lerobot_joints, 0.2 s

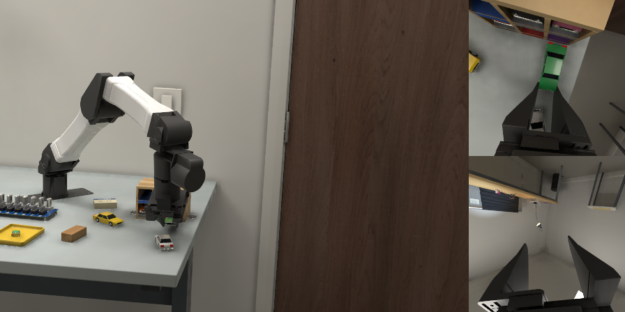R joints 2 -52 169 -15 89 -20, 350 -304 122, 98 4 -20, -11 94 -33, 75. L joints -4 50 59 80 100 -48, 462 392 24, -16 16 -97, 70 72 0, 29. Camera 1687 -492 515, -74 64 -21, 65 76 5
{"right_j1.pos": 1.7, "right_j2.pos": -51.7, "right_j3.pos": 168.6, "right_j4.pos": -15.3, "right_j5.pos": 89.3, "right_j6.pos": -20.1, "right_grip.pos": 100, "left_j1.pos": -4.4, "left_j2.pos": 49.9, "left_j3.pos": 58.9, "left_j4.pos": 80.1, "left_j5.pos": 99.7, "left_j6.pos": -47.8, "left_grip.pos": 38}

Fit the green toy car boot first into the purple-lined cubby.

{"right_j1.pos": 1.7, "right_j2.pos": -51.7, "right_j3.pos": 168.6, "right_j4.pos": -15.3, "right_j5.pos": 89.3, "right_j6.pos": -20.1, "right_grip.pos": 100, "left_j1.pos": -4.9, "left_j2.pos": 49.3, "left_j3.pos": 60.0, "left_j4.pos": 80.0, "left_j5.pos": 99.7, "left_j6.pos": -48.1, "left_grip.pos": 25}
